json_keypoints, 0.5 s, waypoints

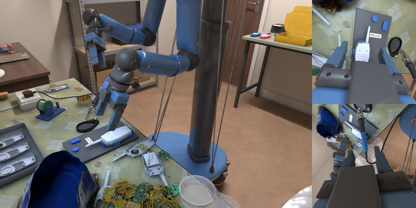R 416 109 234, -12 65 -75, -39 -73 -57, 50. L 384 394 131, 40 4 -92, 47 -87 17, 79. Base. Camera 301 1057 552, -12 -87 -49, -99 14 0
{"right": {"points": [430.1, 31.1, 324.4, 429.5, 134.6, 254.3, 402.4, 83.6, 214.4]}, "left": {"points": [336.2, 389.4, 240.8, 407.4, 350.8, 139.3, 361.1, 437.3, 122.6]}, "base": [0.0, 0.0, 0.000]}

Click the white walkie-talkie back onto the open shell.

{"done": true}
